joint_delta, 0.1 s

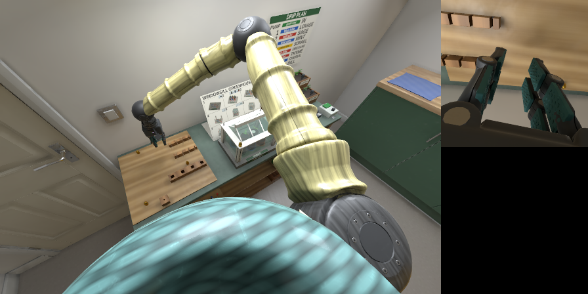R joints 105 17 55 99 -86 -57 85, 741 45 1011, 12 0 -99, 11 99 1, 34. Torso joints 825. Base. Head -25 53. Camera 117 -32 1665, 54 -25 -80, -42 -91 0

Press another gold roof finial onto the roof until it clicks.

R472454508435494506456500 T501 B500500500 E501500
